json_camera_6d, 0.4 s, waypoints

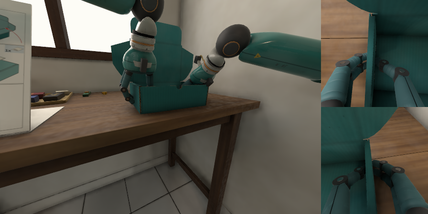R 123 -64 473, -24 42 88, 94 -11 31, 5, tips 0 -21 145, 12 1 146, -12 2 146. L -79 -31 356, -22 80 57, 91 -4 41, 5, tips 0 7 145, 12 -16 146, -12 -15 147. Base. Head -18 16. Camera 101, 0 -96 -28
{"right": {"position": [0.123, -0.064, 0.473], "rotation": [-0.224, -0.902, 0.370, 0.945, -0.108, 0.310], "gripper": 0.005, "thumb": [0.000, -0.021, 0.145], "index": [0.012, 0.001, 0.146], "middle": [-0.012, 0.002, 0.146]}, "left": {"position": [-0.079, -0.031, 0.356], "rotation": [-0.350, -0.605, 0.715, 0.911, -0.043, 0.410], "gripper": 0.005, "thumb": [0.000, 0.007, 0.145], "index": [0.012, -0.016, 0.146], "middle": [-0.012, -0.015, 0.147]}, "base": [0.000, 0.000, 0.000], "head": [-0.316, 0.279]}

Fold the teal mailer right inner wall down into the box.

{"right": {"position": [0.124, -0.063, 0.475], "rotation": [-0.212, -0.910, 0.355, 0.947, -0.101, 0.305], "gripper": 0.014, "thumb": [0.000, -0.025, 0.145], "index": [0.012, 0.006, 0.146], "middle": [-0.012, 0.007, 0.146]}, "left": {"position": [-0.079, -0.031, 0.356], "rotation": [-0.351, -0.606, 0.714, 0.911, -0.045, 0.410], "gripper": 0.016, "thumb": [0.000, 0.013, 0.145], "index": [0.012, -0.021, 0.147], "middle": [-0.012, -0.021, 0.147]}, "base": [0.000, 0.000, 0.000], "head": [-0.316, 0.279]}
